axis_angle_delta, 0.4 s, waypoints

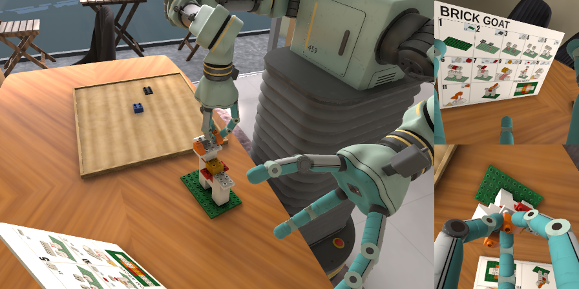R 451 45 914, 1 2 -100, -11 99 2, 12, tips 0 -13 146, 14 8 146, -12 7 146. L 539 399 1049, 92 -2 -39, 30 -57 76, 142, tips 0 82 147, 71 -41 147, -71 -41 147. Base. Camera 718 524 1345, -38 -66 -65, -88 47 4

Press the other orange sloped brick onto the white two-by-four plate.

right position: 0.0 0.0 -1.2; rotation: 0.54 -0.80 -0.28 0.1; gripper: 0.0; thumb: 0.0 1.1 -0.5; index: -1.7 -0.8 -0.9; middle: 1.8 -0.7 -1.0
left position: 0.0 0.0 0.0
base: 0.0 0.0 0.0
